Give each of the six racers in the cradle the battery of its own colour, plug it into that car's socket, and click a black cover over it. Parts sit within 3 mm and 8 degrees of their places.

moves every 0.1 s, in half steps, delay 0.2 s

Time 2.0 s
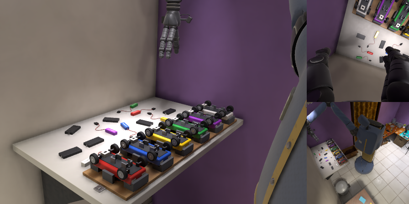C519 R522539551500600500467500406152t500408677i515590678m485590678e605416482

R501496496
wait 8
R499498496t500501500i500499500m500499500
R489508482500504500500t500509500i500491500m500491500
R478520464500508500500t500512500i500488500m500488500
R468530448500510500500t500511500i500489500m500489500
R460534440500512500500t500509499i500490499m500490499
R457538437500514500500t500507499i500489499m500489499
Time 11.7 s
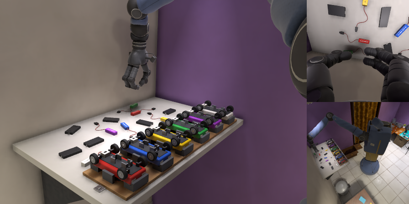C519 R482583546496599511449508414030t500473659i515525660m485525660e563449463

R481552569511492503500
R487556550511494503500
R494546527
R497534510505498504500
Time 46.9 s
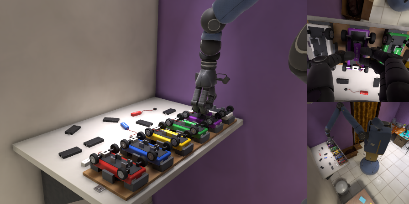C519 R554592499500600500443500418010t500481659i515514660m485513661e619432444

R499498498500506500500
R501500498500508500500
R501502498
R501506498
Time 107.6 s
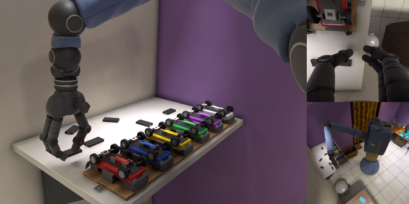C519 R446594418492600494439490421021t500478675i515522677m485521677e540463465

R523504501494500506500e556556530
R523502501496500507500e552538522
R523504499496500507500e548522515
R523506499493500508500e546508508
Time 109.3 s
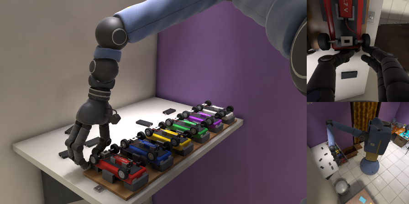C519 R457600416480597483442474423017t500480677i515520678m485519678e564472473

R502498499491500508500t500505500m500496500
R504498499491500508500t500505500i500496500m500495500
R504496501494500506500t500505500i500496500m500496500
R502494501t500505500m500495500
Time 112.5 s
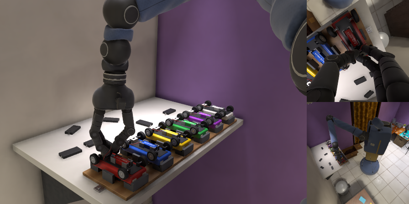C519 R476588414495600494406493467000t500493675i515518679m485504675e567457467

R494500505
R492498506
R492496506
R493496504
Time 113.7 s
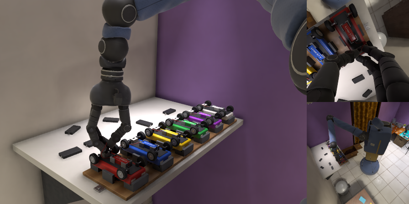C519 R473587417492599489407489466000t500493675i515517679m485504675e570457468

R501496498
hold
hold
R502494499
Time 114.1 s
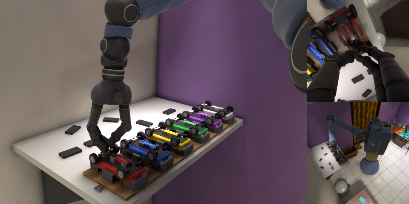C519 R473587417492599489407489466000t500493675i515517679m485504675e571457467

hold
R501496498
hold
hold
R502498499t500520489i500478491m500489495
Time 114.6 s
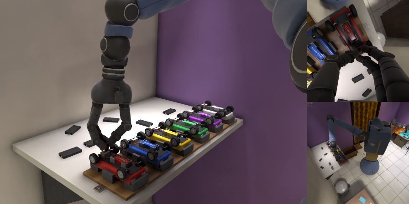C519 R473586417492599489407489466000t500493675i515517679m485504675e571457467

R502504499500502500500t500528483i500471487m500483491
R501508498500504500500t500529482i500470486m500482490
R501508498
R501508498t500528482m500482490
hold
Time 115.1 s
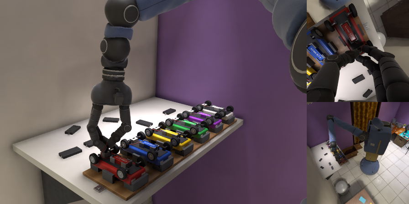C519 R472588417492599489406489468000t500495674i515518679m485503675e570458468

R502504499
R502504499
hold
hold
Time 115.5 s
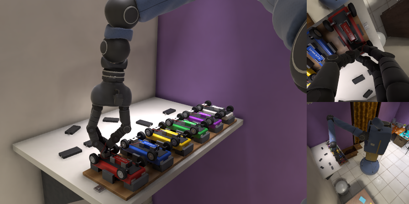C519 R472588417492599489406488468000t500495674i515518679m485503675e570459468

R502500499
R502496501
R499496502
R495498503
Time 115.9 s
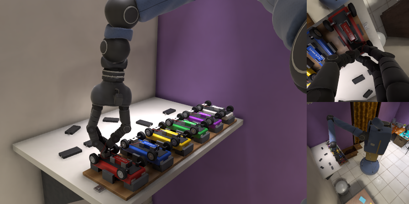C519 R472588417492599488406488468000t500495674i515518679m485503675e570458468

R495498503
R495498503
R495498503
R495500503
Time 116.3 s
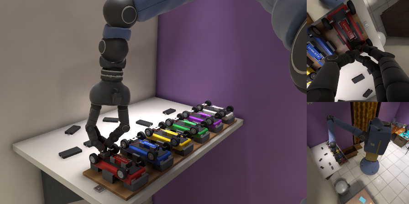C519 R471588419492599489406489468000t500495674i515518679m485503675e570459468

hold
hold
R505500497
R509500497
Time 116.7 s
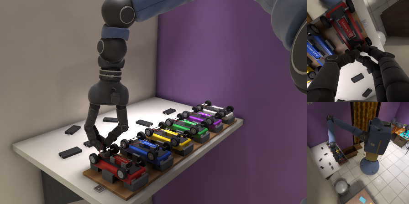C519 R470588419492599489406489468000t500495674i515518679m485503675e569459468

R508502494
R505502491
hold
R503504497
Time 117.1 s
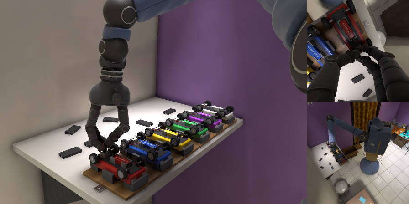C519 R471588418492599489406488468000t500495674i515518679m485503675e570459468

hold
hold
R504506499497500503500
R506508502494500506500
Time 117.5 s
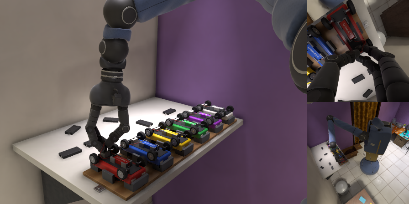C519 R471588418491599488406488468000t500495674i515518679m485503675e570459468

R506510502
R504512499
R502512499
R503512497503500497500
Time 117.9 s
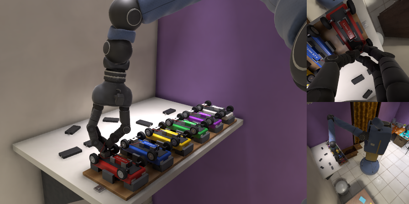C519 R471589419489598486407484468000t500496673i515518679m485503675e573459468

R503514497506500494500
R503516497509500492500
R502514494508500494500
R504514495508500494500
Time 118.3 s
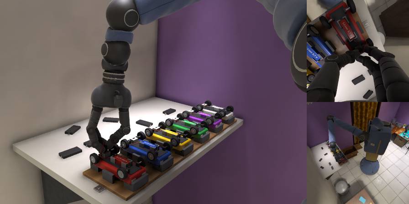C519 R471590419491599489406488468000t500496673i515518679m485503675e570461469

hold
hold
R505510497
R505506497
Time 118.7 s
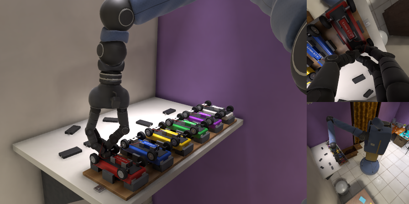C519 R471590419493599491406491468000t500496673i515518679m485503675e567461469

R504502495
R504498495
hold
R503498497
R503498497
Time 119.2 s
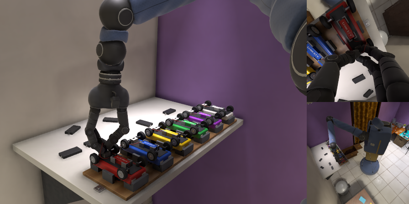C519 R471589419494599492406491468000t500496673i515518679m485503675e567461469

hold
hold
hold
R502498499
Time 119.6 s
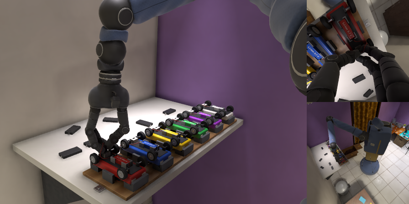C519 R471589418494599492406492467000t500496673i515518679m485503675e567461469

hold
hold
hold
R504498495
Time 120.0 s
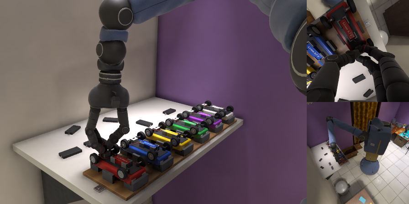C519 R471589419494599492406492467000t500496673i515518679m485503675e567461469

R506498495
R506498495
R506498495
R506498495
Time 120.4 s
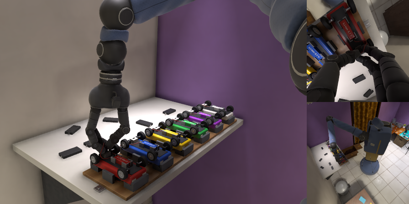C519 R472589418494599492406492467000t500496673i515518679m485503675e567461469

hold
hold
R498500499
R495500503
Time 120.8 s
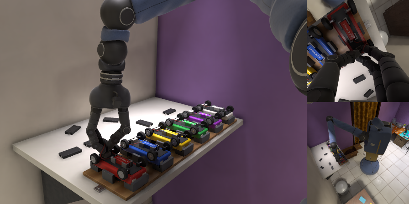C519 R472589418494599492406492468000t500496673i515518679m485503675e567461469

R495498503
R497500503
R498500501
R498498501
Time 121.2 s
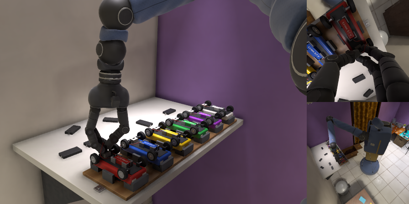C519 R471589419494599492406492467000t500496673i515518679m485503675e567461469

hold
hold
hold
R503498497
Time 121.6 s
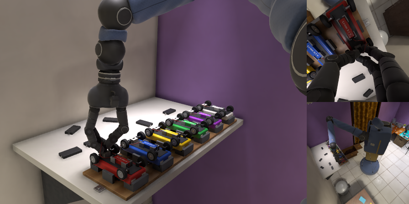C519 R471589419494599492406492467000t500496673i515518679m485503675e566461469

R506498494
hold
hold
R503500497
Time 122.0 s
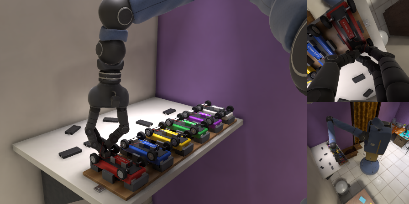C519 R471589419494599492406492467000t500496673i515518679m485503675e567461469

hold
R503498497t500524485i500470486m500483491
R502490499t500521488i500473488m500486493
R500482500t500519489i500475489m500488494
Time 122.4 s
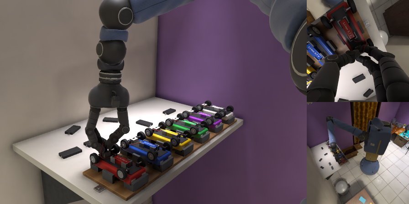C519 R471589418494599492406492467000t500496673i515518679m485503675e567461469

R488480507t500517491i500477490m500489495
R478488512502500499500i500478491m500490496
R479504514t500516492m500491496
R484514510t500515492i500479491
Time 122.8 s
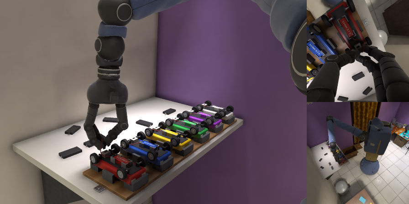C519 R468586421495600493406493467000t500495674i515518679m485503675e565460468

R493510504m500492496
Rt500515492i500480492
hold
Rt500514493
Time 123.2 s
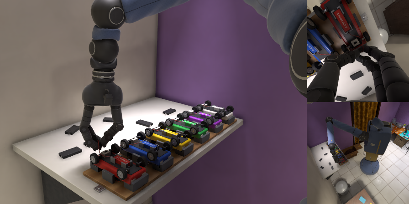C519 R467589422495600493406493467000t500495674i515518679m485503675e563462469

hold
hold
R501498498
hold
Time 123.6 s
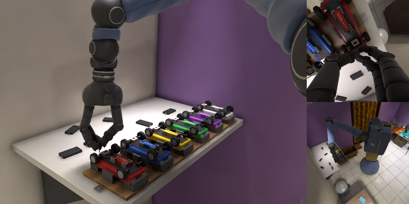C519 R467589422495600493406493467000t500494674i515518679m485503675e563462469

R501498496
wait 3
R502498499
R509498499500502500500
R512498495
R512496493
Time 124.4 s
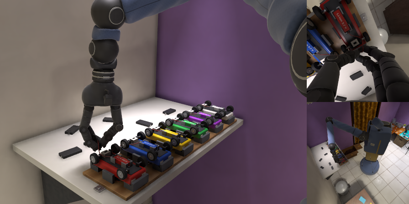C519 R467589422495600493406493468000t500494674i515518679m485503675e564462469

R511496491
R511496491
R511498491
R511498491
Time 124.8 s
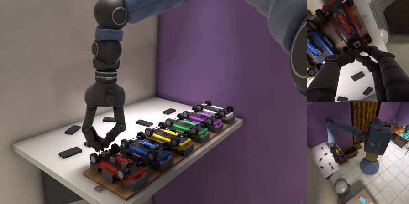C519 R469589421495600493405493468000t500494674i515518679m485503675e565462469

R511498491
R509494492
R506490495
R503486497
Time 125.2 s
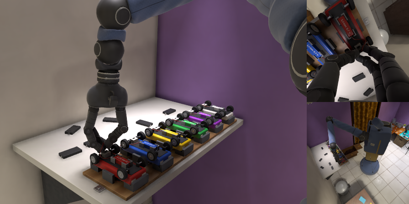C519 R471589419494600493405492468000t500495674i515518679m485503675e566461469

R503486497
R503486497
R503488497
R503492497
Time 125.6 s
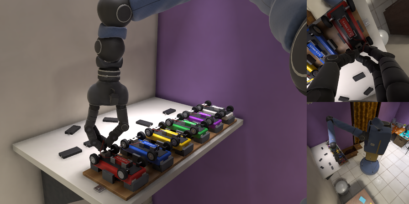C519 R471587419495600493405493468000t500494674i515518679m485503675e566460468

hold
hold
R515496486
R527498475500498500500
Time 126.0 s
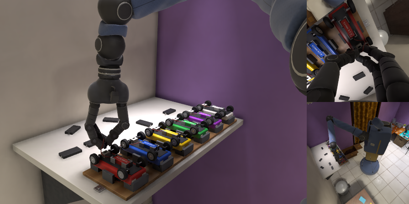C519 R471586419495600493405493468000t500494674i515518679m485503675e567459468

R526506477
R517514486
R508510494
hold
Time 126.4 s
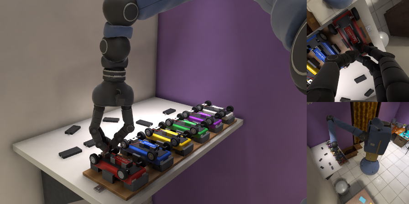C519 R476588415495600493406493467000t500494674i515518679m485503675e568460468

hold
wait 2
R501498498
R501502498
R501502498
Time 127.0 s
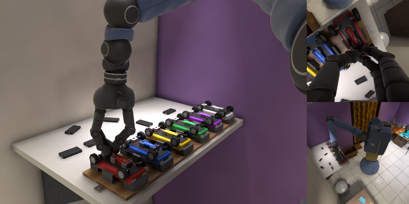C519 R476588415495600493406493467000t500494674i515518679m485503675e568460468

R498500501
R493498502
R493498504
R492496506e494498498
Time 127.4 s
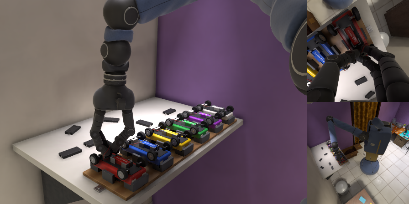C519 R475589415495600493406493467000t500494674i515518679m485503675e567461469

R492496506
R495494503
R498490499
R500486500499500504500
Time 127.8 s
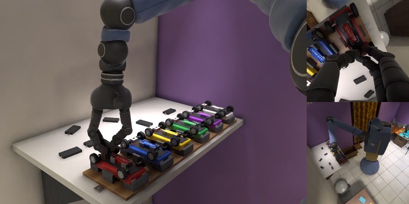C519 R473589417495600493406493467000t500494674i515518679m485503675e566460469

R504484501494500506500
R504488499492500506500
hold
hold
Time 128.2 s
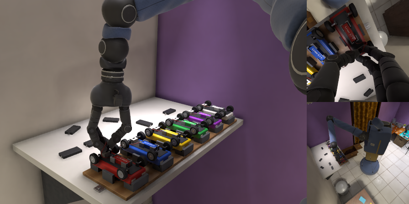C519 R473587417492599490406489468000t500494674i515518679m485503675e571459468

R501498498
R501500498t500523486i500473487m500485492
R498504499t500527483i500469485m500482490
R498508499t500528482
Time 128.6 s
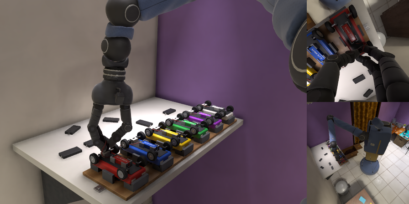C519 R473587417492599489406489468000t500494674i515518679m485503675e571459468

R499508498m500482490
R501506498
R501506498
hold
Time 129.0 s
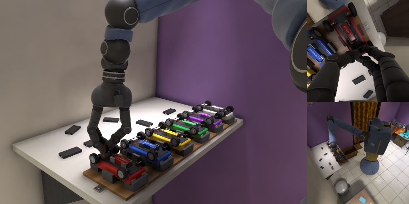C519 R472589417492599489406488468000t500496674i515518679m485502675e571461469

hold
hold
R501492498505500497500t500525485i500470486m500484491
R496480499510500495500t500521488i500473488m500486493
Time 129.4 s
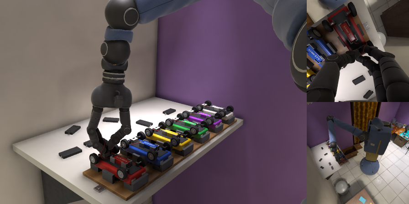C519 R472589417491599489406488468000t500496673i515518679m485502675e571461469

R474480503508500494500t500519489i500475489m500488494
R453490511t500518490i500477490m500490495
R445502517498498499500t500517491i500478491m500491496
R449510516493496504500t500516492
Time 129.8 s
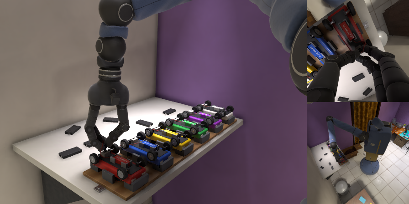C519 R469586418494600493406492467000t500495674i515518679m485503675e563463469

R468514509488494507500t500515492i500479491m500492496
R486518504485494508500
R494518500483494509500t500515492i500480492
R496518501483494509500
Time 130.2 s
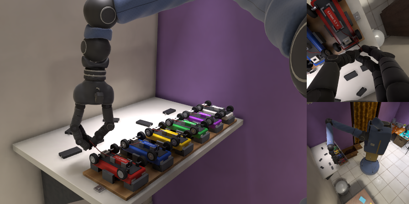C519 R460589421493599486407489465000t500495674i515518679m485503675e562469472

R496520501483494509500
R495520503483494509500t500514493m500493497
R498524501483494507500
R498526499488496507500
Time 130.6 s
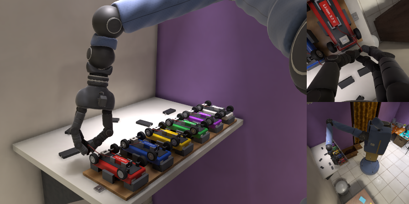C519 R458594421488595473410478463000t500495674i515518679m485503675e568473473

R500528500493498504500
R502524499
R502514499
hold
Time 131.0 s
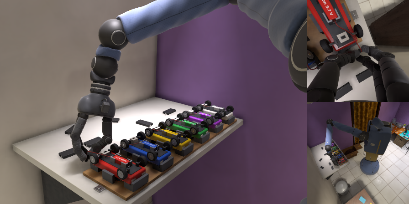C519 R457601421486592464412472462000t500495674i515518679m485503675e568476474

hold
hold
Rt500507496i500490496m500496498
Rt500499500i500499500m500499500
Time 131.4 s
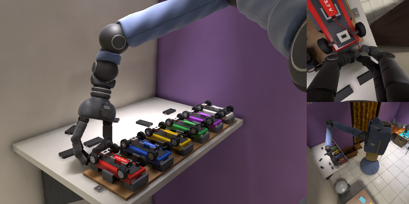C519 R457602421486592465412472462000t500495674i515518679m485503675e568477474

Rt500499500i500501500m500502500
Rt500498500i500503500m500503500
Rt500497500i500503499m500505500
Rt500492501i500504499m500509501
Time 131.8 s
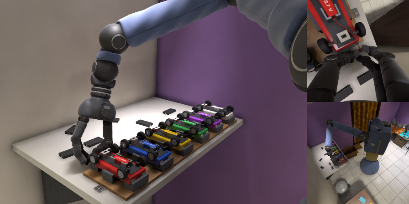C519 R457602421486592465412472462000t500493675i515520680m485504675e568477474

Rt500491501i500502498m500510502
Rt500492501i500499499m500509502
Rt500495501i500495499m500506502
Rt500496501i500495500
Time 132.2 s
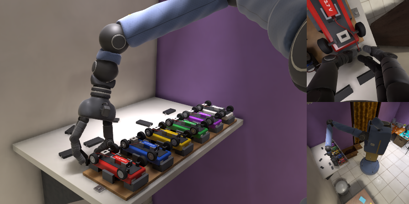C519 R457602421486592465412472462011t500484675i515523678m485514677e568477474

Ri500496500m500502501
Rt500496501
hold
hold
